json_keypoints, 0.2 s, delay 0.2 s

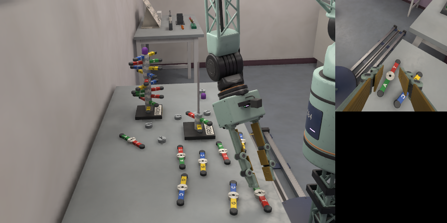R 427 345 69, -25 48 -84, 89 46 0, 50. Camera 679 1141 645, 1 -91 -41, -100 1 -4
{"arm": {"points": [456.9, 288.3, 170.3, 396.2, 329.2, 69.0, 458.2, 361.5, 69.0]}}

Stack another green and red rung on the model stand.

{"arm": {"points": [457.0, 287.9, 167.6, 396.6, 330.3, 66.7, 458.8, 362.3, 67.2]}}
